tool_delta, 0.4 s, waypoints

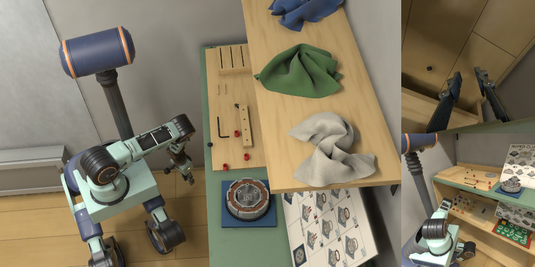R -247 1994 1328, 10 99 5, -72 4 69, 33. Base. Camera 2109, -7 77 63, 100 9 0

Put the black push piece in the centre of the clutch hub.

R500492502501500460496 B500500500
